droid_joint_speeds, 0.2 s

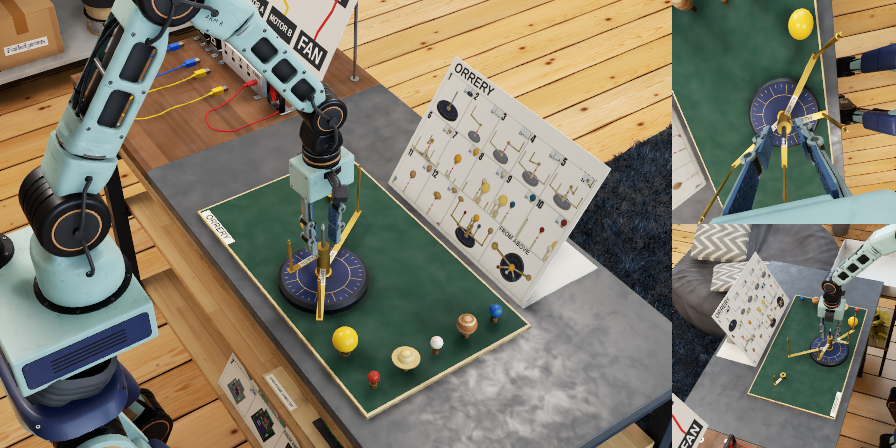R joints 2 27 -3 119 2 34 -100, 448 -37 123, 1 -1 -100, -100 -7 -1, 38. Torso joints 411. Base. Camera -186 -1033 1242, 41 61 -68, 84 -55 1

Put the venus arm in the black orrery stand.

[-0.09, -0.38, -0.08, -0.08, 0.00, 0.46, 0.32, 0.72, 0.000, 0.000, 0.000, 0.00]
